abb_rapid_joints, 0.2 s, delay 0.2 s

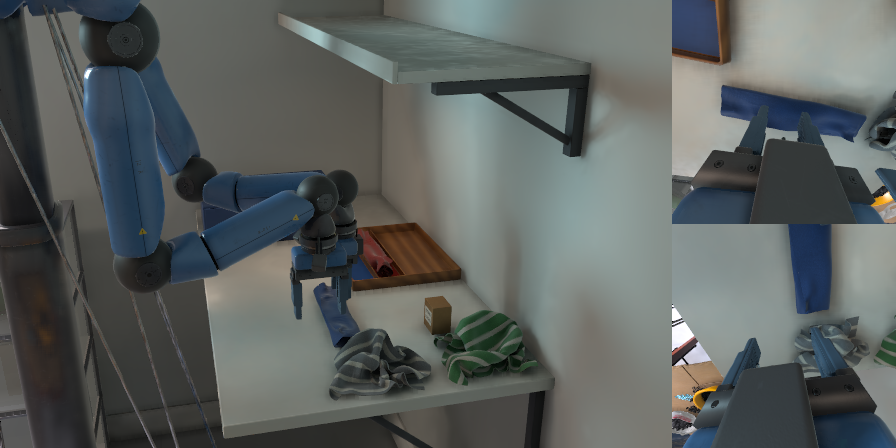R joints -7 -6 116 0 -110 -79, 386 -181 95, 0 0 -100, 100 -8 0, 74. L joints -32 18 79 0 -97 29, 474 -35 57, 0 0 -100, -7 -100 0, 44. Torso joints 746. Base. Camera 65 -1323 709, 28 89 -35, 95 -30 -1
T_ROB_R: MoveAbsJ [-6.5,-6.4,116.2,0.0,-109.8,-78.8], vmax, fine, tool0;
T_ROB_R: g_MoveTo 74.0;
T_ROB_L: MoveAbsJ [-32.4,18.0,79.3,0.1,-97.2,28.6], vmax, fine, tool0;
T_ROB_L: g_MoveTo 44.0;
Set_torso [746.4];
Set_base [0.0,0.0,0.0];

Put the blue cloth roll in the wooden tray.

T_ROB_L: MoveAbsJ [-31.9,16.7,82.1,0.1,-98.6,37.4], vmax, fine, tool0;
T_ROB_L: g_MoveTo 52.9;
Set_base [0.1,0.0,0.0];
